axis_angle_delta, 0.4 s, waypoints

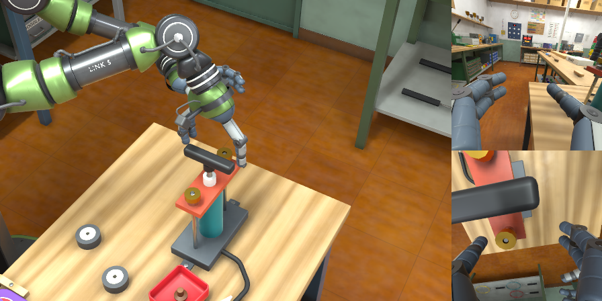R 589 -6 191, 0 0 -100, -91 41 0, 107, tips 0 -68 143, 12 56 147, -12 56 147. L 580 199 150, 94 -34 0, -34 -94 1, 60, tips 0 39 146, 12 -38 146, -12 -38 147. Base. Camera 778 -795 1003, -14 69 -71, 98 20 0

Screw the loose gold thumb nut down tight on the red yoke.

right position: -2.2 1.0 -0.1; rotation: 0.14 0.88 0.45 0.1; gripper: 12.6; thumb: 0.0 -0.8 0.2; index: 0.0 1.8 -0.1; middle: 0.0 1.8 -0.1
left position: 0.1 0.0 0.0; rotation: 0.92 0.40 -0.03 0.1; gripper: 6.0; thumb: 0.0 0.0 0.0; index: 0.0 0.0 0.0; middle: 0.0 0.0 0.0
base: 0.0 0.0 0.0
